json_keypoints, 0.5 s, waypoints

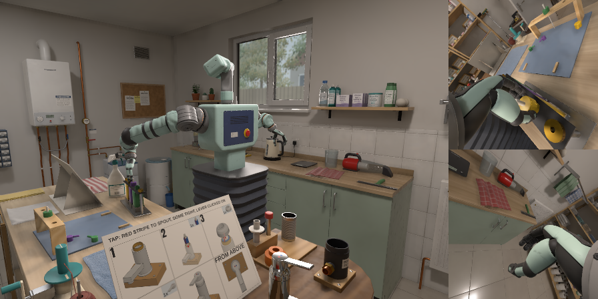R 31 -562 290, 0 0 -100, -72 -69 0, 40, tips 12 13 104, 18 66 105, 3 66 105. L 437 338 151, -1 0 -100, 90 -44 -1, 26, tips 13 -19 104, 17 -58 105, 3 -57 105. Base. Camera -973 1001 571, 69 -70 -17, -71 -70 -1
{"right": {"points": [31.0, -561.5, 410.0, 52.3, -540.7, 289.9, 8.9, -582.6, 290.2], "thumb": [12.4, 12.7, 104.2], "index": [17.9, 65.6, 105.4], "middle": [3.3, 65.7, 105.2]}, "left": {"points": [438.6, 337.9, 271.0, 457.8, 327.7, 150.8, 417.0, 347.8, 151.2], "thumb": [13.2, -19.3, 104.2], "index": [17.5, -57.6, 105.3], "middle": [3.2, -57.4, 105.1]}, "base": [0.0, 0.0, 0.000]}

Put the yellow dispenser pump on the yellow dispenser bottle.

{"right": {"points": [31.4, -561.7, 410.2, 52.7, -540.9, 290.1, 9.2, -582.9, 290.3], "thumb": [12.2, 12.9, 104.2], "index": [18.0, 65.7, 105.3], "middle": [3.3, 65.6, 105.2]}, "left": {"points": [438.6, 338.0, 273.9, 459.4, 329.1, 153.7, 415.0, 346.5, 154.1], "thumb": [13.1, -17.9, 104.3], "index": [17.6, -59.3, 105.4], "middle": [3.2, -59.0, 105.1]}, "base": [0.0, -0.1, 0.000]}
